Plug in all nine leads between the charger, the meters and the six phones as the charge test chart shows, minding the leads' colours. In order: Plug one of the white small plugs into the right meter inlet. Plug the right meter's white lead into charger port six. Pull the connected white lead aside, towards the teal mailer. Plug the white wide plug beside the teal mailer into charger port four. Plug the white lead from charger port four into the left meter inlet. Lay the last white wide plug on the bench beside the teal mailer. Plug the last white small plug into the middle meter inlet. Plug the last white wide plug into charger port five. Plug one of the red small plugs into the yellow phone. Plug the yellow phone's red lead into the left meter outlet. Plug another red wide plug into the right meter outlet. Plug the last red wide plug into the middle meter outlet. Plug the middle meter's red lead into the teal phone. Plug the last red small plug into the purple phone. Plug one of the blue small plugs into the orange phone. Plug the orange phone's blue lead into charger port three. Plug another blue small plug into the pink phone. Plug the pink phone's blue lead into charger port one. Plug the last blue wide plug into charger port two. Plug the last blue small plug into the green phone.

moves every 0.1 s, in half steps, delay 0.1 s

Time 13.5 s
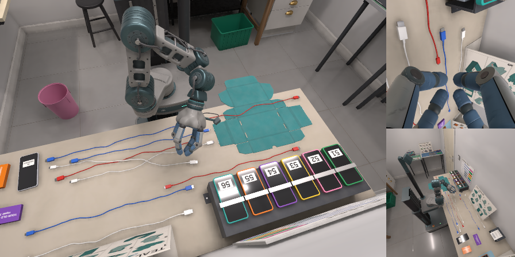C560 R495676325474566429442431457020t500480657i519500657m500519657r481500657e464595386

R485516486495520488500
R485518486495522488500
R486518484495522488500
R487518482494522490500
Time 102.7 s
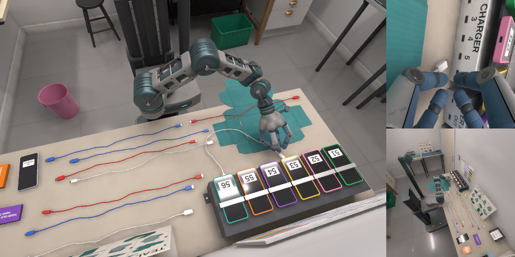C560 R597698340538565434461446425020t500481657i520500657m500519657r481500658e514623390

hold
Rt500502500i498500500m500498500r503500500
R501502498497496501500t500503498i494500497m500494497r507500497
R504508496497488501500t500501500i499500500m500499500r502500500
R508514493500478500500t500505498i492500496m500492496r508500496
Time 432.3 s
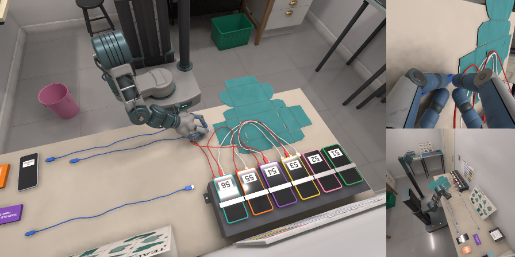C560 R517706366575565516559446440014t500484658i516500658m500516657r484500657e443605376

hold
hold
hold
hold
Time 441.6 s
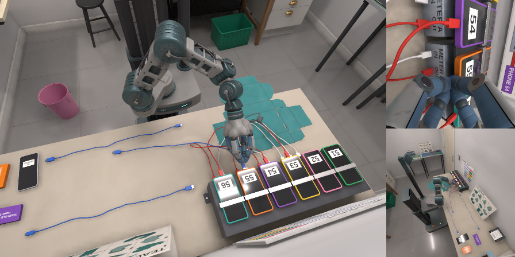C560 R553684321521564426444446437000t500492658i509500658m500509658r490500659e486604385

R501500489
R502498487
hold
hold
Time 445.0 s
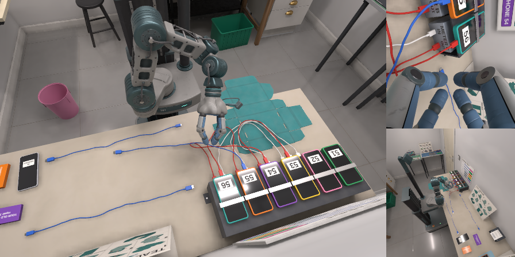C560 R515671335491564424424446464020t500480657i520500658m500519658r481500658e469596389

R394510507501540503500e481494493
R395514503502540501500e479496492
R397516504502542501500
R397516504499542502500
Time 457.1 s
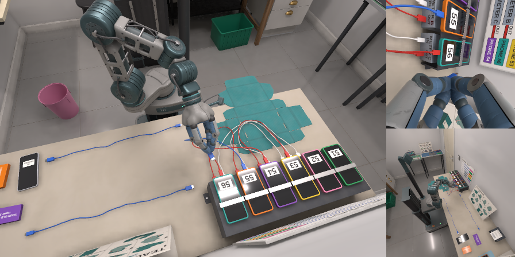C560 R522660324537565433461446426000t500491658i509500659m500509659r491500659e438593390

R583494540500478500500
R584496542498484499500
R583498544500490500500
R582500546501494498500
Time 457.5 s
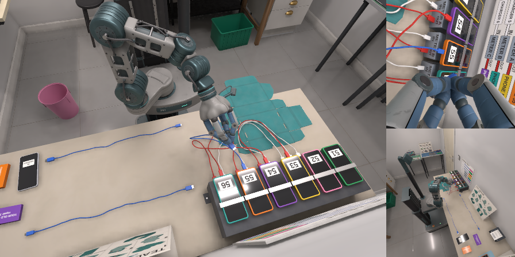C560 R539659332546564439471446421000t500491658i509500659m500509659r491500659e448593387

R584506547
R583510549498498499500
R581514548498498499500
R579516547500496500500
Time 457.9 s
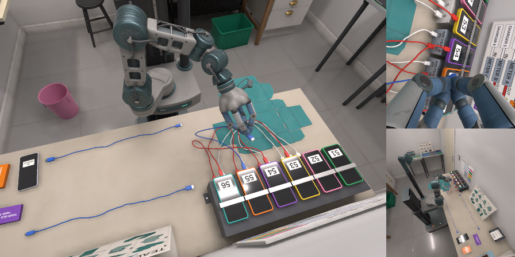C560 R557661342547564440473446420000t500491658i509500659m500509659r491500659e465595387

R579518547
R580522545
R580526545498498499500
R580526541
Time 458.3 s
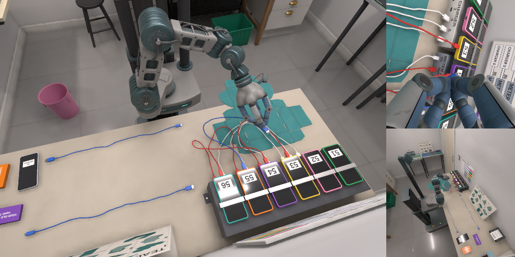C560 R574665352548565441474446420000t500491658i509500659m500509659r491500659e482598389

R581528539
R582530537e579536524
R582532533
R581534530
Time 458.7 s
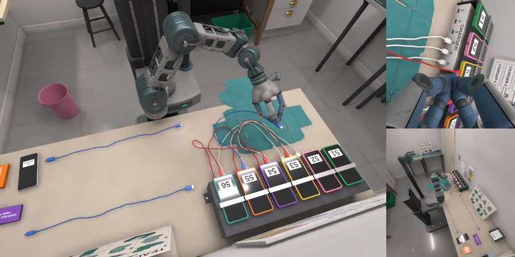C560 R591671360548565441474446420000t500491658i509500659m500509659r491500659e500605394

R583538522501504498500
R581544516501508498500
R579552508498516499500
R574558499498522499500
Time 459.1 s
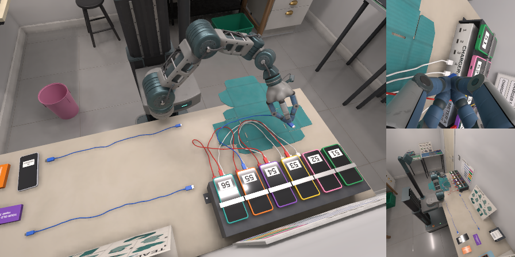C560 R608680364546565439471446421000t500491658i509500659m500509659r491500659e520615400

R569562488500526500500
R560560474499528497500
R548558457499530497500
R535556444498528499500
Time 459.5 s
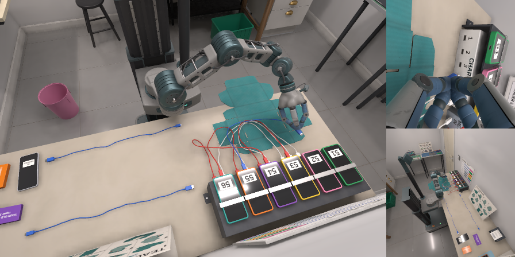C560 R622692360533565431456446428000t500491658i509500659m500509659r491500659e542629405

R519544440498524499500
R508532448499518497500
R503516468501510498500
R500504487500504500500
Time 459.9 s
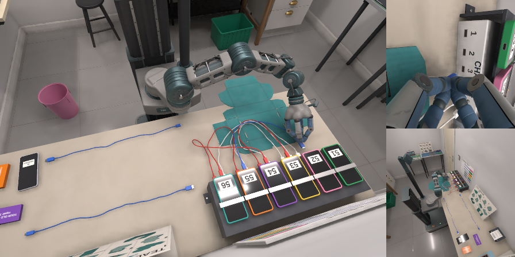C560 R625701349521564426445446437000t500491658i509500659m500509659r491500659e552638403

hold
hold
hold
R504502493
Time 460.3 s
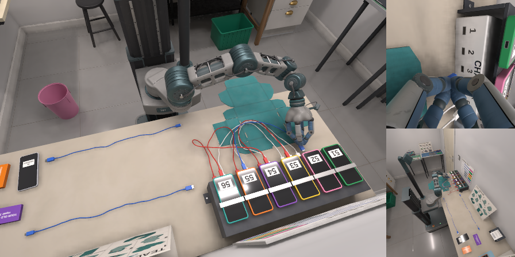C560 R625701349521564426444446437000t500491658i509500659m500509659r491500659e552638403

R510504489
R512506486
R511504488
R506502488
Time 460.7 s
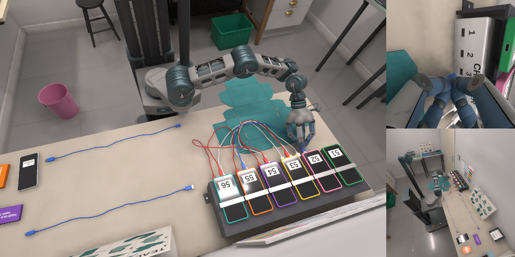C560 R627702347521564426444446437000t500491658i509500659m500509659r491500659e554639402

R503500490
R502498492
R502498492
R504500493
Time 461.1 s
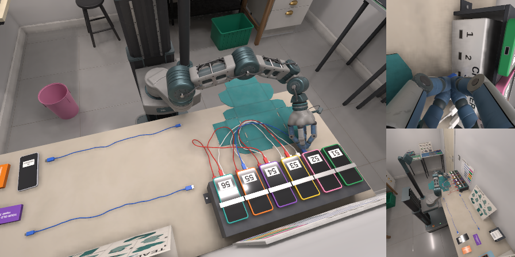C560 R628702344521564426444446437000t500491658i509500659m500509659r491500659e554640401

R503500495
R501500494
R502500492
R501500489t500527481i459500467m500459467r541500467
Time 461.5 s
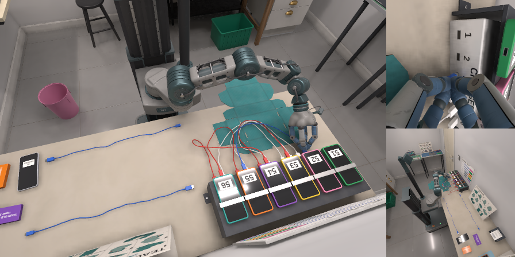C560 R628702344521564426444446437000t500491658i509500659m500509659r491500659e555640401

R502500487t500530478i456500462m500456462r544500462
R502500487
hold
hold
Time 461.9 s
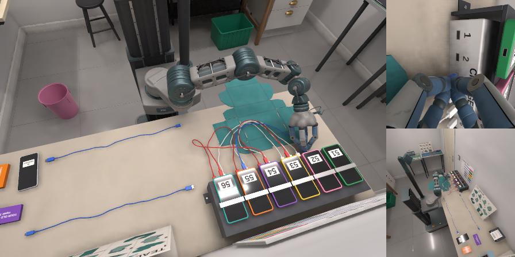C560 R629702343521565427445446437000t500491658i509500659m500509659r491500659e555640401

R502500487
R504500484
R505500482
R504502479
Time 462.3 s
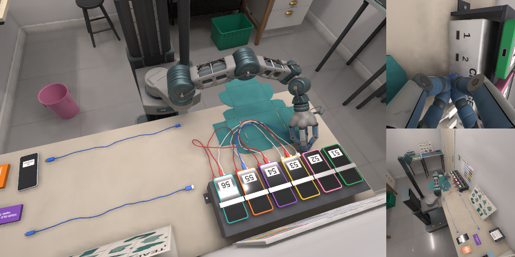C560 R629702343521565427445446437000t500492658i509500659m500509659r491500659e555640400

R504502479t500527481i459500466m500459466r541500466
R503502477t500524484i463500472m500464472r537500472
R503502477t500520488i468500478m500468478r532500478
Rt500517491i473500483m500473483r527500483
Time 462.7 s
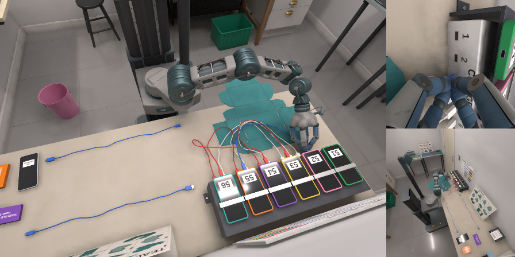C560 R629702342520565427445446437000t500491658i509500659m500509659r491500659e555640400

Rt500513493i478500487m500479487r521500487
Rt500509496i484500492m500485492r516500492
Rt500507497i487500494m500488494r512500494
Rr513500494
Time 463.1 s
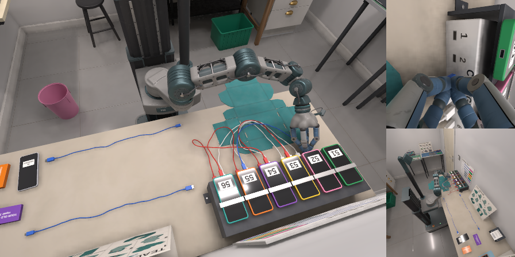C560 R629702342520565427445446437000t500491658i510500660m500510659r489500659e555640400

R500504491t500508496i487500493
R500504496
R499502497t500503497i492500495m500492495r508500495
R498502499t500496499i502500497m500502497r499500497
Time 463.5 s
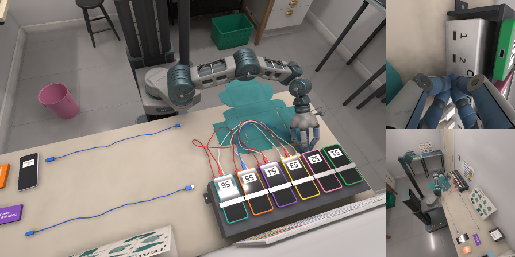C560 R629702342521565427444446437001t500491659i511500660m500510660r489500660e555640400

Rt500491499i508500498m500508498r492500498
R500500500t500491499i508500498m500508498r492500498
R501494507t500494500
R498486513m500504500
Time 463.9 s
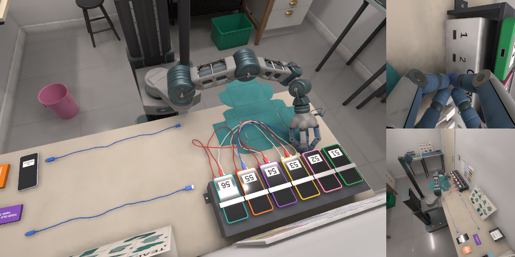C560 R629702341521564426444446437016t500482657i517500658m500517657r483500657e555640400

R492476521500498500500
R485466526500496500500
R470454537500492500500
R457446550500486500500
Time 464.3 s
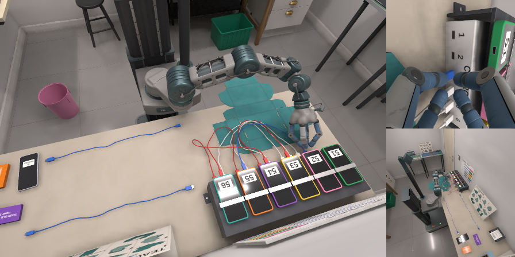C560 R627696346522564427446446436020t500481658i519500657m500519658r481500657e550634402

R442440558500480500500
R430440559500476500500e392436497
R415450553502472501500e376432489
R401464544501468503500
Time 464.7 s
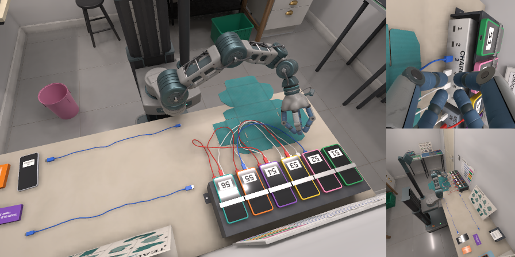C560 R615684358534564431456446428020t500481658i519500657m500520658r481500657e528620401

R391476530501466503500
R386482516502464501500
R383486506502464501500
R383490501502464501500
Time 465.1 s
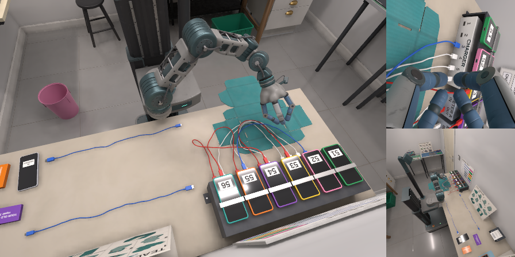C560 R593679364550563441475445420020t500481658i519500657m500520658r481500657e497605395

R383492497501464503500
R383494492501464503500
R383496488503464504500
R384498486504464502500
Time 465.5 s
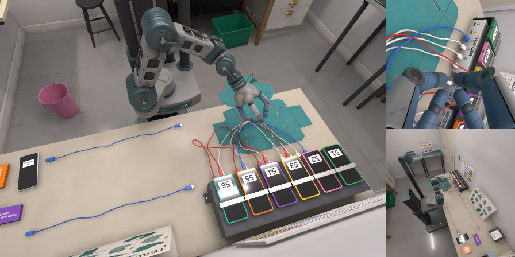C560 R569677364564563456497445417020t500481658i519500657m500520658r481500657e466596389

R384498486502464501500
R383498488502464501500
R384500491501466503500e375498542
R384502491501466503500e406500567
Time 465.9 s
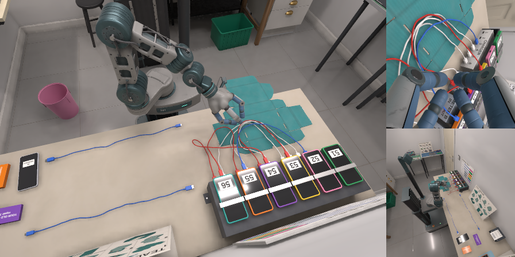C560 R545677362572564474519445418020t500481658i519500657m500520658r481500657e437594391

R384506495502466501500e444500570
R388512495503464499500e476500553
R389520498503464499500e495502522
R391526499501464498500e500506491
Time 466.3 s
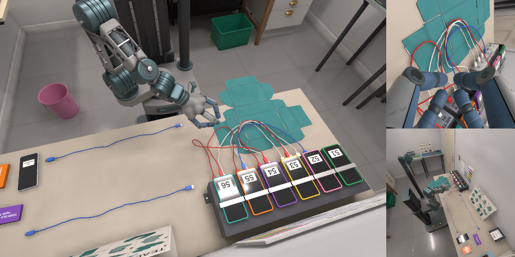C560 R521679361576565492538446425020t500481658i519500657m500520658r481500657e429594403

R392532501501466498500e490512470
R394538502501466498500e481520457
R394542505500466500500
R401544506502468501500
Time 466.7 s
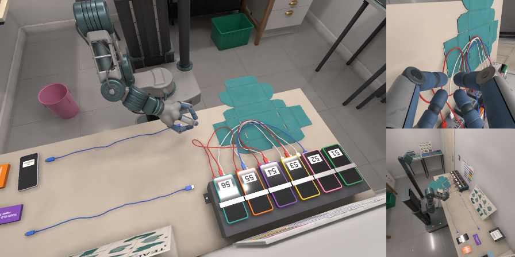C560 R499686363576564510554445436020t500481658i519500657m500520658r481500657e426597396

R421538505502474501500
R442530504502480501500
R467516503
R487506498500496500500
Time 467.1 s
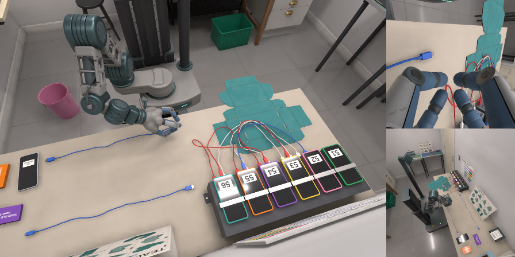C560 R483693365573564523564446446020t500481658i519500657m500520658r481500657e421601389

hold
hold
R500500500
R500510509500502500500t500503499i496500498m500496498r503500499
